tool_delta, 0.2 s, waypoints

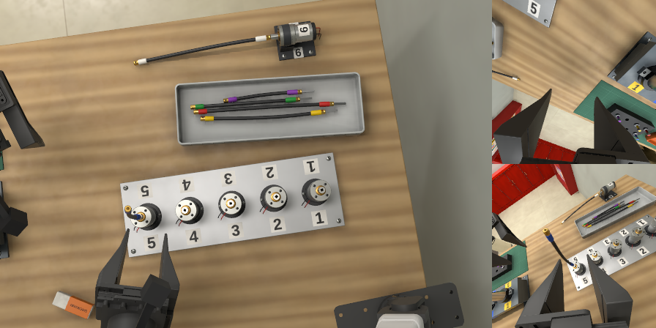R -125 641 -33, 0 61 79, 97 18 -14, 44. L -320 693 83, 2 98 20, -91 10 -41, 75. Camera 1642, 0 99 10, 100 0 0

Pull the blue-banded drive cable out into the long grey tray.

R499484499503504494500 L500500500
